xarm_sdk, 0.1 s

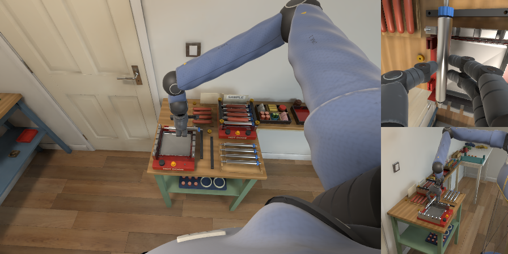R 699 -183 129, 26 -12 -96, -89 36 -29, 15, tips 0 -23 176, 15 15 178, -15 15 178. Base. Head -19 51. Camera 130 -31 870, 59 -20 -78, -33 -94 0
arm.set_servo_cartesian([699.0, -183.1, 128.8, -163.1, -0.7, -112.3])
arm.set_gripper_position(86)
arm.move_thumb(0.0, -23.1, 176.1)
arm.move_index(15.2, 14.9, 177.6)
arm.move_middle(-15.2, 14.8, 177.6)
base.move(0.0, 0.0, 0.0)
head.move(-19.1, 50.8)

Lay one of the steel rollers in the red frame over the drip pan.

arm.set_servo_cartesian([724.0, -161.4, 119.3, -162.9, -0.4, -112.2])
arm.set_gripper_position(6)
arm.move_thumb(0.0, 0.2, 166.3)
arm.move_index(15.2, -2.3, 170.7)
arm.move_middle(-15.2, -2.6, 170.2)
base.move(0.0, 0.1, 0.0)
